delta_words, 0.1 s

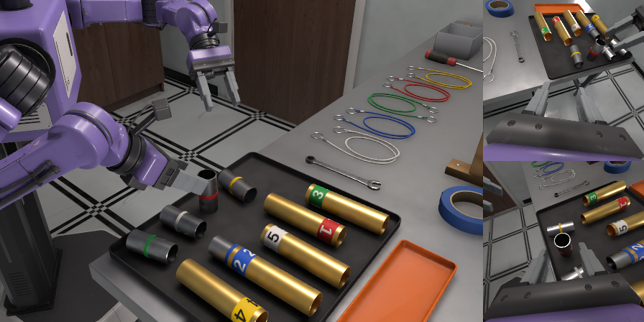R -94 457 630, 61 66 44, 59 0 -81, 58. L -44 439 880, 29 65 -70, -93 0 -38, 52. Camera 553, 0 56 83, 100 0 0

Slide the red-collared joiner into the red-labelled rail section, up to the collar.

R left 1 tipaway 0 L right 0
